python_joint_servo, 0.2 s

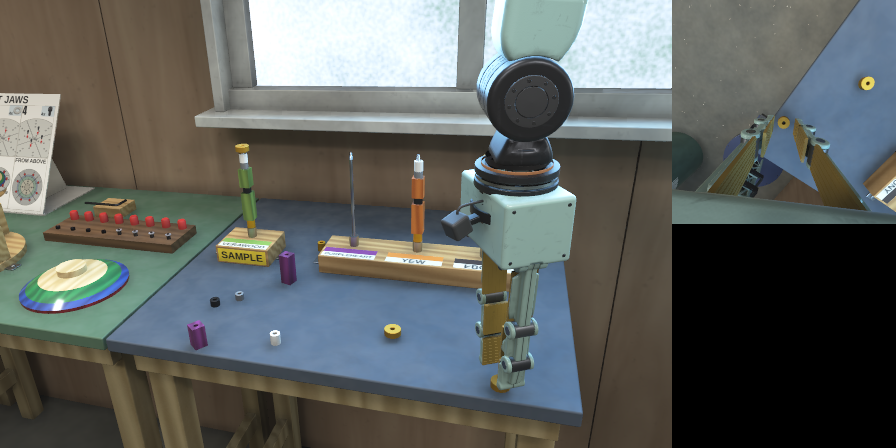R joints -10 38 137 -1 6 -16, 545 91 50, -1 0 -100, 46 -89 0, 40. Torso joints 156. Base. Camera 562 721 515, 27 -87 -41, -96 -28 -5
arm.servo_j([-0.176, 0.655, 2.384, -0.020, 0.109, -0.282])
arm.gripper.move(0.040)
torso.move(0.156)
base.move(0.000, 0.000, 0.000)

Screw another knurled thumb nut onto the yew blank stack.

arm.servo_j([-0.175, 0.685, 2.389, -0.019, 0.067, -0.285])
